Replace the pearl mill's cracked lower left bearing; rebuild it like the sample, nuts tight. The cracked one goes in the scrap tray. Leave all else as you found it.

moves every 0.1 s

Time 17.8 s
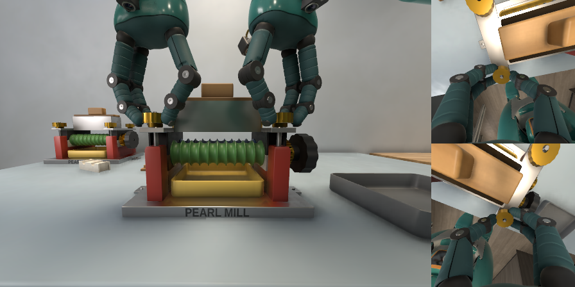C506 R522495297500600500589500545019t500482645i512518646m488518646e595453295 L483496296499600500595501469019t500518644i512482646m488482646e409443295 E501506

R501499500500518500500 L500499499500503499500t500499500
R506500500500513500500t500500499i500502500m500501500 L503500495t500499500i500499500m500499500
R512501498500505500500t500498500i500503500m500502500 L505501489499501500500t500500499i500499500m500499500
R518501491t500500499m500502500 L505501479i500500499
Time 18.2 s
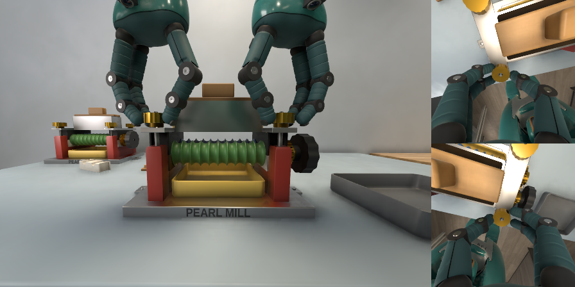C506 R524495297500600500596500529028t500475646i512520646m488520646e598453294 L483496295500600500594500467024t500519644i512476647m488480646e410443295 E501506

R519501483e517497489 L501501474i500504498
R500501480t500508498e500494499 L488500489i500509498
R479500485t500507498 L478500510i500510497
R475500503t500501500 L485501522i500505499m500499500
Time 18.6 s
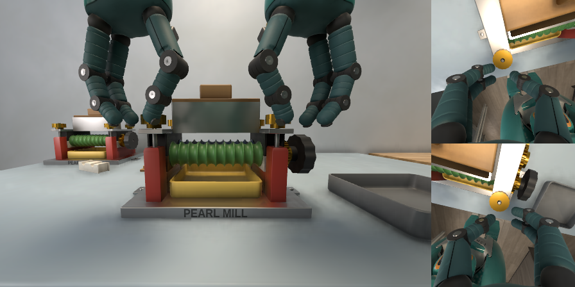C506 R524495290499600500596500529026t500479644i512522647m488522646e597451294 L479496291500600500594500467023t500520643i512480645m488480646e404443293 E501506

R486501520t500498501m500501500 L502502524t500502501i500499500m500498500
R492500529t500497501 L509499525t500502501i500497501
R493502530i500490498 L506500529
R503502522i500490498 L510502516t500494499i500498501
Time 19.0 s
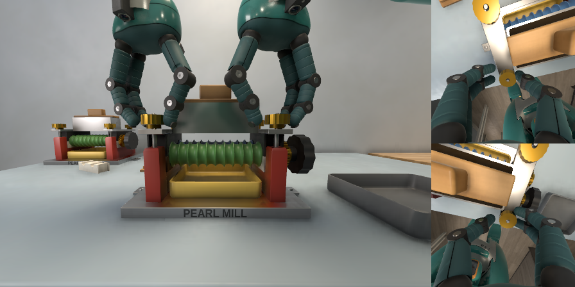C506 R520495299500600500596500529032t500477645i512525647m488527647e592453297 L480496301500600499594500466032t500528646i512479645m488479646e406445295 E501506

R515500511i500497499m500495499 L519501498501500500500t500493499e520495508
R518499494i500500501m500496499 L515499481t500497500
R513500481i500502500m500499500e513496492 L503499472t500499500m500499500
R513500475t500501500 L496500468t500501500m500505499
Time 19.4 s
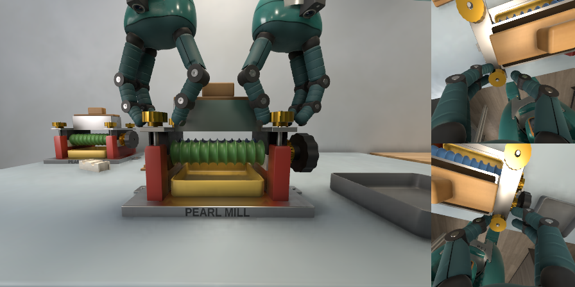C506 R525495299499600500596501529034t500471646i512522647m488523646e598452293 L485496296499600500594501466031t500522645i512475647m488472647e411443296 E501506

R516500475t500506499i500501500 L495500470m500507499
R500500479t500508499 L487499487i500508499m500503500
R479500485 L478499510i500509498m500501500
R475500503t500501500 L485501522t500501500i500503499
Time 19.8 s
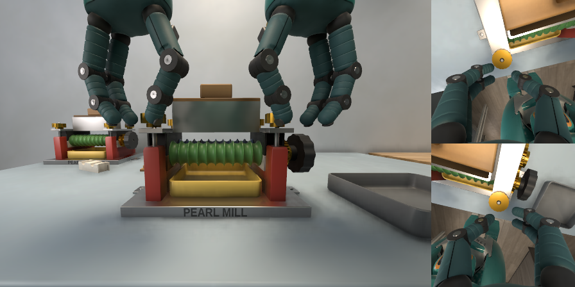C506 R524495290500600500596500529029t500477645i512523647m488523646e597451294 L479495291500600501594500466028t500523645i512478646m488478646e404443293 E501506

R485500520t500499500 L501501524i500499500m500499500
R492500529 L509500525
R493502530i500490498 L506501527t500496500e507500504
R503501522i500490498 L510501514t500493499
